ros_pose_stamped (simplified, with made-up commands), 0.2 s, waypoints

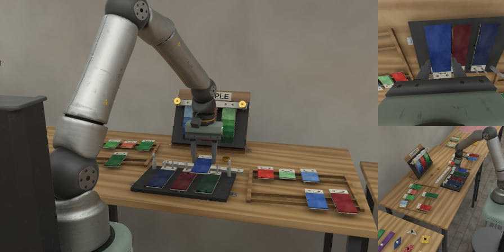R 483 -185 91, 0 -1 -100, -5 100 -1, 51. Base. Camera -618 -448 533, 92 26 -28, 27 -96 -1
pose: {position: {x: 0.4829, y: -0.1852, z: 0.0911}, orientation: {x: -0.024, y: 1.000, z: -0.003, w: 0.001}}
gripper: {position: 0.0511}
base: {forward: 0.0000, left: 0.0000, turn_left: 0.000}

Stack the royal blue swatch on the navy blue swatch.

pose: {position: {x: 0.4919, y: -0.1356, z: 0.0866}, orientation: {x: -0.046, y: 0.999, z: -0.002, w: -0.001}}
gripper: {position: 0.0457}
